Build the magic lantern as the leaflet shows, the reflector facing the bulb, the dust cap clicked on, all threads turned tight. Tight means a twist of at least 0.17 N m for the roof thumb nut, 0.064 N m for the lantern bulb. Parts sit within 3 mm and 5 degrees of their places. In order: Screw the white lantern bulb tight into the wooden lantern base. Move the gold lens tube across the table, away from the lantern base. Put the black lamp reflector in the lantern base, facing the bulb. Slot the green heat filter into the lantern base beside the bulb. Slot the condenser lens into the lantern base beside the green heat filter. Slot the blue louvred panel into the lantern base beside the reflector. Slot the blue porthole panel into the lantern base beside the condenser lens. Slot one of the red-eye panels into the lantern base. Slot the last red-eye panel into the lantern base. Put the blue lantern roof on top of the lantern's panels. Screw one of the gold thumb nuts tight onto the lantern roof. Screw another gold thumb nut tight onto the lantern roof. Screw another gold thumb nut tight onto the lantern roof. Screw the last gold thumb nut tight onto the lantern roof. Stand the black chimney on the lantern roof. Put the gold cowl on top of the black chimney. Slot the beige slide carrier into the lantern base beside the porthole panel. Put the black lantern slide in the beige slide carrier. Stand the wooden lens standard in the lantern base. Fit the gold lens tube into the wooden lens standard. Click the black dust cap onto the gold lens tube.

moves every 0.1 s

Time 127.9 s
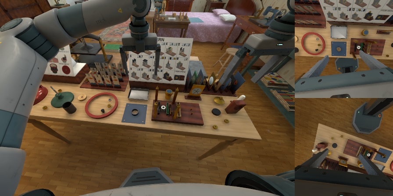C549 R595575336500600500400500492128e644492268 L493582358500600500600500508128e414533333

R499499499 L499499499
B504500496
B515499485
B528499472
B537498463
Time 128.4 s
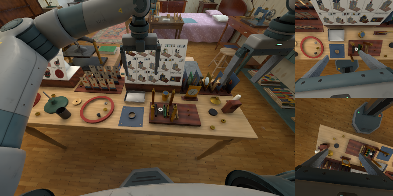C549 R595575337500600500400500492128e643492270 L493582360500600500600500508128e413534332

B539498460
B536498464
B525498474
B511499488
hold
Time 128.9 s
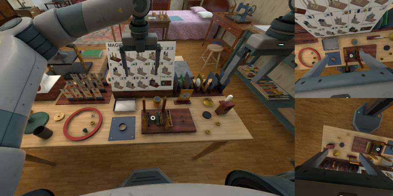C549 R594575335500600499400499492128e644492265 L493582357499600499600501508128e413533332

hold
hold
hold
hold
hold
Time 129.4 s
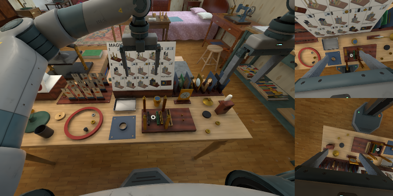C549 R595575336500600499400500492128e644492267 L493582359500600499600500508128e414533333

hold
hold
hold
R499499499
hold
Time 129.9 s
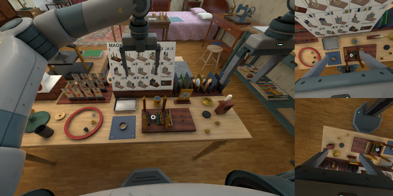C549 R595575336500600500400500492128e644492268 L493582359500600500600500508128e414533333

hold
L499499498
hold
R500499499
R502498499500501500500
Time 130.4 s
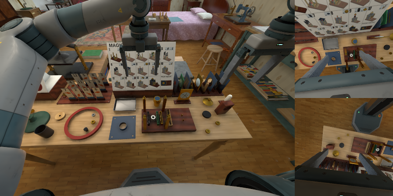C549 R595575336500600500400500492128e644492268 L493582358500600500600500508128e414533333

R505498499501502500500
R509497499
R512497499502503500500e504503493 L499499499
R515496499502504501500e505504491
R517496500502505501500e505503489
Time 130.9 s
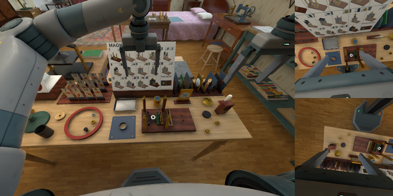C549 R598574336499600501400499495128e646494265 L493582359500600500600500508128e414533333

R520496499502506501500e507506488
R523496499502506501500e508507486
R525496498503507501500e510510484
R527497497503507501500e511512483
R529498497503508501500e511513482
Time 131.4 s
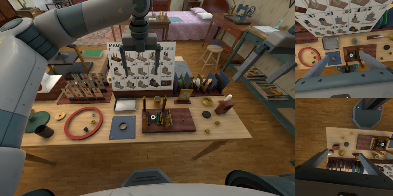C549 R609573336497600505400497505128e650497258 L493582359500600500600500508128e414533333

R531500496502508502500e512515482
R532501495502508502500e512517482
R532503495502508503500e513519481
R532505495502509503500
R532507494502509503500
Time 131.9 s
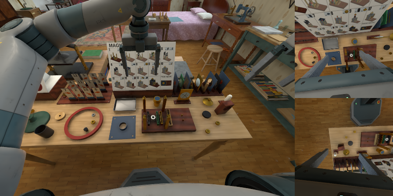C549 R620574335494599508401493515128e655505249 L493582359500600500600500508128e414534333

R532509494502508503500
R531512494502508504500
R529514495501507504500e513532488
R527517496501507504500e512533491
R524519497500506504500e512535494
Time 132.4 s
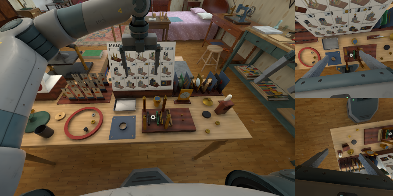C549 R632579333489599512404486525128e660516243 L493582359500600500600500508128e414534333

R522521498500506504500e511536496
R518523499500505505500e510537500
R515525501499505505500e509537504
R513526503499504505500e508538507
R509526505499503504500e507538511
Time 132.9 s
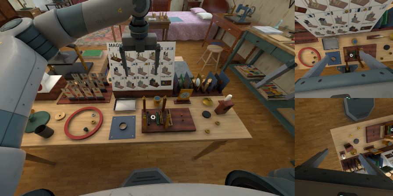C549 R640588334483598512408479532128e664530241 L492582359500600500600500508128e414534333

R506526507499501504500e506538514
R503525510498500503500e505537516
R500524512498500503500e503533522
R498523514498499502500e502531525
R496521516498499502500e501528526
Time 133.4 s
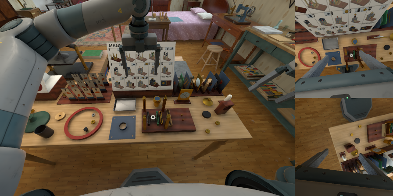C549 R642599338477597510409475533128e666543247 L492582359500600500600500508128e413534333

R494519517498498501500e500525527
R493517518498497500500
R492515519498497499500
R492512520498496498500e495516531 Le502501500
R491509521498496498500e495512532 Le502501500
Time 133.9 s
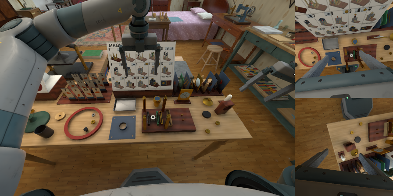C549 R640607346477597506408476530128e665551257 L492582359500600500600500508128e413534333

R491506521499496497500e495508532
R492503521499496496500e494505532
R493500521499496495500e492501531 Le502500500
R493498520499496495500e492498531
R495496519499497495500e492496530
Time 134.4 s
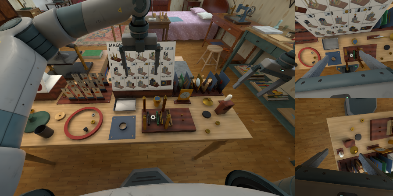C549 R637608355481598503405481526128e663553268 L492582359500600500600500508128e414533333

R496494518499497495500e492493528 Le503499501
R496493517499497494500e491492526
R498491516499497494500e491491524 Le502500500
R498489515500497494500e491489524
R500489514500498494500e492489520
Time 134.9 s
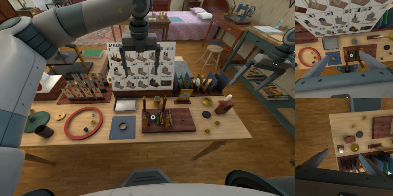C549 R636605362489599500403489522128e660550277 L492582358500600500600500508128e413533333

R500488512500498494500e492489519 Le502503501
R501488511500498494500e492488518
R501488510500499495500e493490515
R501488509500499495500e493491515
R501489507500499496500e494491512
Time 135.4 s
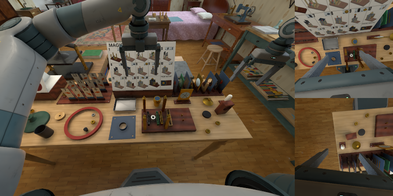C549 R637601366496600500402496520128e657545283 L493582358500600500600500508128e414533333

R501491505500499496500e495491509
R501492504
R501493503500500497500
R500494502
hold
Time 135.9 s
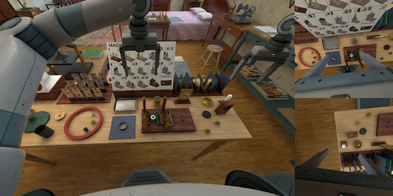C549 R637599368499600500402499519128e656543285 L493582358500600500600500508128e414533333

hold
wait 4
R498497498
hold
hold
hold
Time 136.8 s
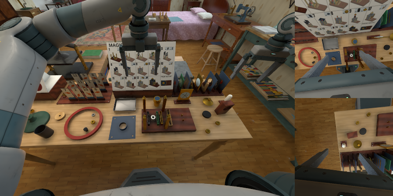C549 R637598368500600500402500520128e656542285 L493582358500600500600500508128e414533333

R499498498
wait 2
R499510499500500500460 L486498499500499500500e488491495
R499523499500499499460 L471497499500497500500e474487490
R499539499500499499460 L453496499500496500500
R499549499501499499462 L440495499500495500500
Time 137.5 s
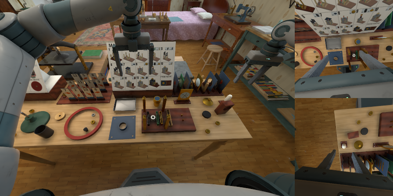C549 R637606368500600500402500519054e656544285 L484581359500600500599500511128e407530330

R499554499501500500500 L431495499500494500500
R499554499 L427494499500493500500e442495472
R499547499 L426494499500493500500e442489467
R499538499 L426494499500493500500e445490465
R500524499 L428494499500493500500
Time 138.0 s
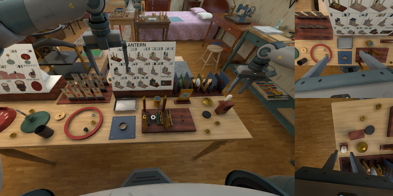C549 R637624368500600500402500519050e657550285 L459580359500600500598500519128e384528319

L431495499500494500500
R499503499 L441496499500495500500
L453496499500496500500
L470497499
L484498499
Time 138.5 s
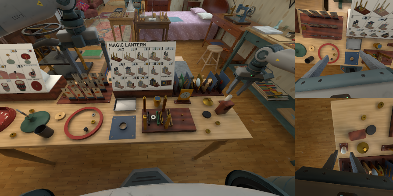C549 R638627368500600500402500519050e657551285 L437578359501600500597499525128e370529309

hold
hold
hold
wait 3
L498499498
hold
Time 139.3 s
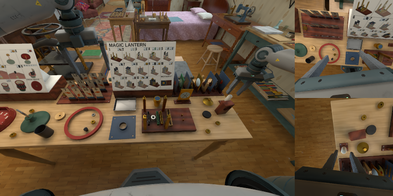C549 R638627368500600500402500519050e657551285 L435578359500600500597500526128e369529308

hold
L499499498
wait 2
R499509499
R499519498
R500528498
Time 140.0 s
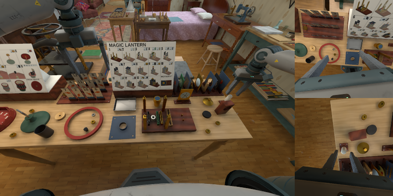C549 R638630368500600500402500519050e657551285 L435578359500600500597500526128e369529308

R500531498e497506508
R500532499
R499530499
R499521499
hold
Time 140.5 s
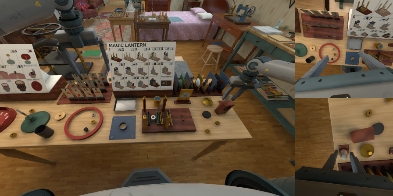C549 R638642368500600500402500519050e656554287 L435578359500600500597500526128e369529308

hold
hold
hold
R500499499500500500496
hold
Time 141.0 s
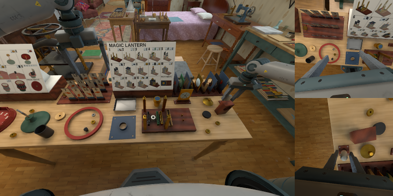C549 R638644368500600500402500519046e656554287 L435578359500600500597500526128e369529308

R499498499500500500496
R499498499
R499498499500500500496
hold
R499499499500500500496
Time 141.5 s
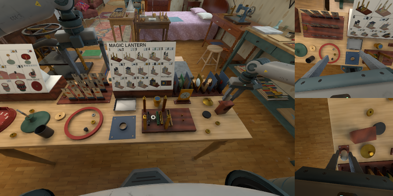C549 R638643368500600500402500519038e656555287 L435578359500600500597500526128e369529308

hold
R499499499500500499496
hold
R499498499500500500496
hold
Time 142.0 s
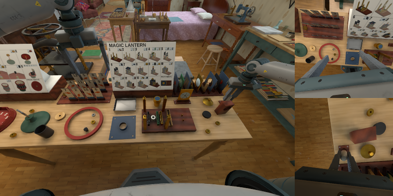C549 R638644368500600500402500519026e656555287 L435578359500600500597500526128e369529308

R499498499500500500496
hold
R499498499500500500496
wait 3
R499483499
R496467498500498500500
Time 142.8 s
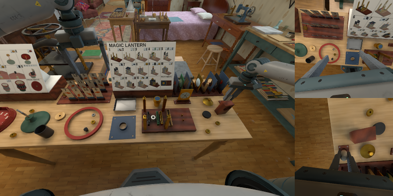C549 R638643368500600500402500519025e656554287 L435578359500600500597500526128e369529308

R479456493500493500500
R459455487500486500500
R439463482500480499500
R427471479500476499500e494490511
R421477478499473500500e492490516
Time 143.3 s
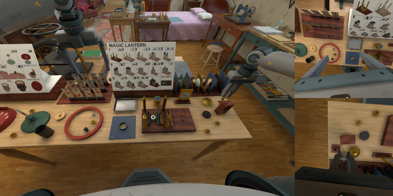C549 R625629365501600501400501504026e656551286 L435578359500600500597500526128e369529308

R418481477499472501500e488491523
R417482476499472501500e484491529
R417482476499472501500
R416482476499472500500
R416482476499471500500
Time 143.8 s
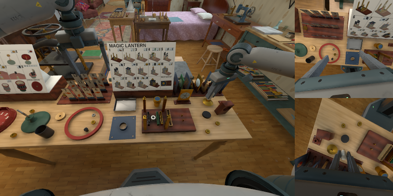C549 R591621355501600501407501464025e651547296 L435579359500600500597500526128e369530308

R416482476499471500500e466489547
R417482476499471501500e463486547
R417482476499472501500e456485550
R417482475499472501500e450484551
R417482476499472501500e445484551
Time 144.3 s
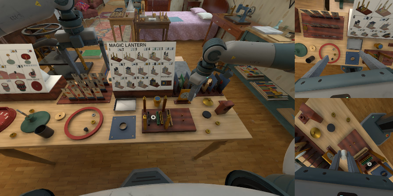C549 R558614346501600500427501431025e636541314 L435578359500600500597500526128e369529308

R417482476500472500500
R417483476500472500500
R418486476500472500500
R420498476499472501500e425496542
R425514477499474501500e426506537
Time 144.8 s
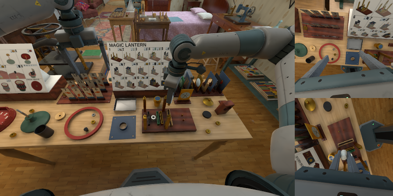C549 R529608339502600501455501411025e610536333 L435578359500600500597500526128e370529308

R440537482500480501500e440520529
R458554487500486501500
R477558493500492501500
R490552496
R498535498
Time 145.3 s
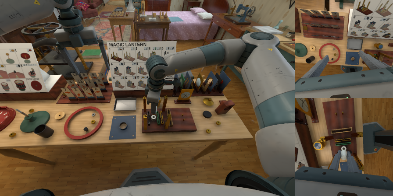C549 R509625333501600500478500403025e592546342 L436578359500600500597500526128e370529308

hold
hold
hold
hold
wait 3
R502500499
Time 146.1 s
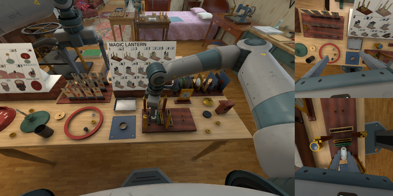C549 R509630333501600500478500402025e592549342 L435577359500600500597500526128e370529308

hold
hold
hold
R501499499
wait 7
R500502500
R500505500501500501500
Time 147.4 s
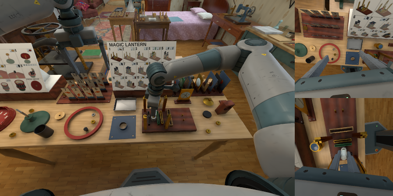C549 R510630333501600500478500402025e592549342 L436577359500600500597500526128e370529308

R500508500
R500509499
R500507499
hold
hold
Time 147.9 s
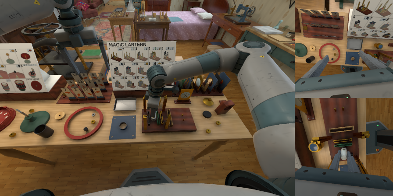C549 R509633333500600501478501402025e592551342 L435577359500600500597500526128e370529308

hold
R500502499
R500501499500502500500
R500501499500514500500
R501501499500529501500
R501501499500547501500e501503500
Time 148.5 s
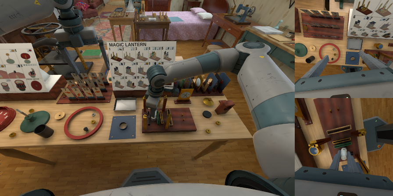C549 R509633333500600501461500408025e592552342 L435578359500600500597500526128e370529308

R501501499500561501500
R501501499500570501500
R501501499499575501500
R500501499499576501500
R500501499499577501500
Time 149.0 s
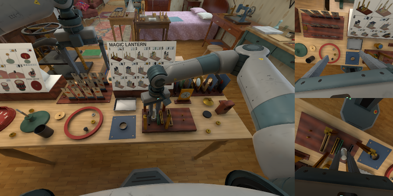C549 R510633333500600500405500467025e593554342 L436577359500600500597500526128e370529308

R500501499499577501500e500508499
R500501499499577501500
R500501499500577501500
R500501499500577501500
R500501499500577501500
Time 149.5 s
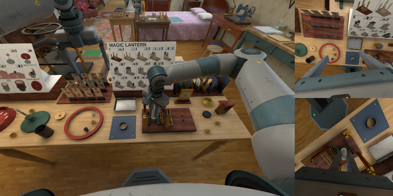C549 R510633333500600500431500573025e594557342 L435578359500600500597500526128e370529308

R500501499500577501500
R500501499500577501500e502509499
R500501499500577501500
R500501499500576501500
R500501499500576501500
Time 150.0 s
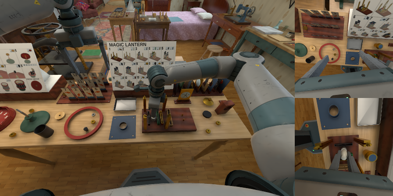C549 R510633333500600500527500596025e594560341 L435577359500600500597500526128e370529308

R500501499500577501500
R500501499500577501500
R499501499500577501500e501512498
R499501499500577501500
R500501499500577501500
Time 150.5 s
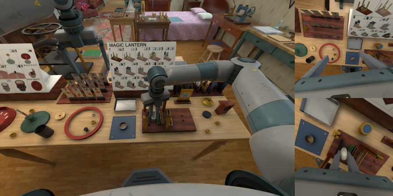C549 R510634333500600500594500535025e594565341 L436578359500600500597500526128e370529308

R500501499500577501500e500511498
R500501500500577501500
R500501500500575500500
R500501500500567500500
R500501500500556500500
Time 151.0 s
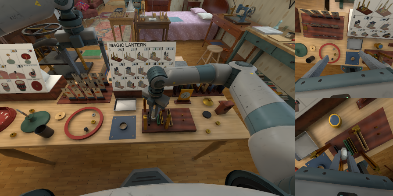C549 R510634333500600500574500433025e594570340 L435578359500600500597500526128e370529308

R500501499500538501500
hold
hold
hold
hold
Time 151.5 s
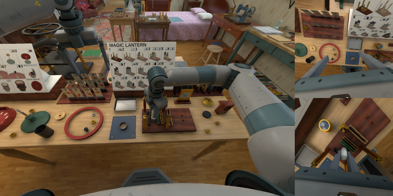C549 R509634333500600501555500417025e594572340 L435578359500600500597500526128e370529308

hold
R500501499500500500513
hold
hold
hold
R501499499500498500500
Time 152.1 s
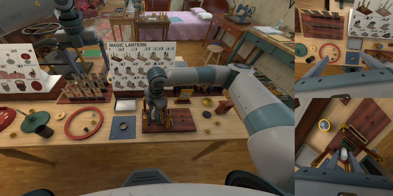C549 R509635333500600500555500417038e594572340 L436578359500600500597500526128e370529308

R501501499500486500500e502497500
R501503500500471500500
R501503500500453500500
R501502500500439500500
R501500499501430500500e502488502
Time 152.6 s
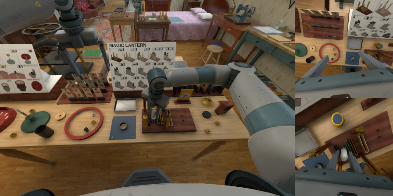C549 R510636333500600500589500455038e594571340 L436578359500600500597500526128e370529308

R500500499501426500500
R500499499500424500500
R500499499500424500500
R500499499500423500500
R501499499500423500500e501489501
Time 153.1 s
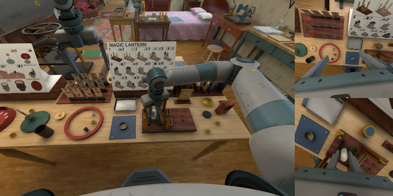C549 R509635333500600500590500544038e594566341 L435578359500600500597500526128e370529308

R501499499500423500500
R501499499500424500500
R500500499500424500500
R501499499501424500500e499489501
R500499499501424500500
